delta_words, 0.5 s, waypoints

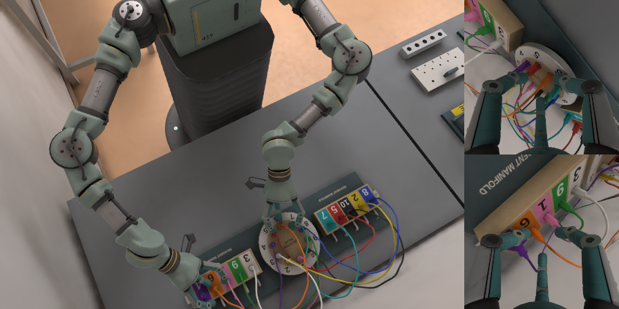R -47 967 -22, 65 66 -39, 56 -75 -34, 51, tips 0 -29 146, 28 17 147, -32 20 147. L 145 967 151, 10 69 -71, -11 72 69, 48, tips 0 30 146, 28 -17 147, -28 -19 146. Base. Camera 1868, 0 94 35, 100 0 0

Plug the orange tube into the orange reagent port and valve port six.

R down 1 tipaway 0 close 7t500501500i497497500m504496500 L right 1 down 1 tipaway 0 close 2t500499500i497503499m497500501 B500500500
